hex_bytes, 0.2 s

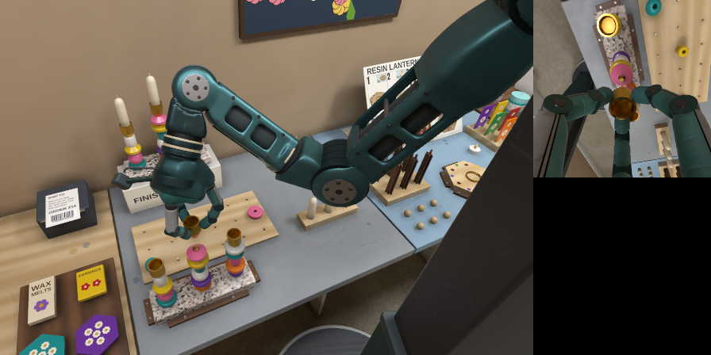R -121 485 397, 1 100 1, 34 -1 94, 26, tips 0 -21 153, 18 11 153, -18 11 153. Base. Camera 730, 2 68 73, 100 -3 0

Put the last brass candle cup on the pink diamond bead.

7FB80080E7FE7FF7E3ECC8008017F38007F37F3800800800800800800
